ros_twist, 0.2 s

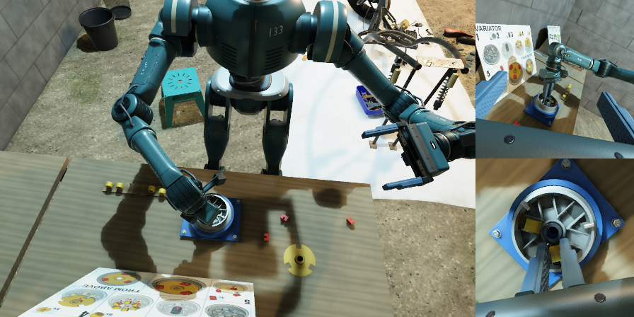R 530 -87 923, -22 13 -97, 50 86 0, 14. L 485 290 1186, 28 -96 -7, -94 -28 18, 110. Base. Camera 858 13 1703, -55 -3 -83, -9 100 2

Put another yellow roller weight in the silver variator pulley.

right_twist: {linear: {x: 0.001, y: 0.001, z: -0.022}, angular: {x: 0.00, y: 0.00, z: 0.00}}
right_gripper: {position: 0.009}
left_twist: {linear: {x: 0.000, y: 0.000, z: 0.000}, angular: {x: 0.00, y: 0.00, z: 0.00}}
left_gripper: {position: 0.110}
cmd_vel: {linear: {x: 0.000, y: 0.000}, angular: {z: 0.00}}
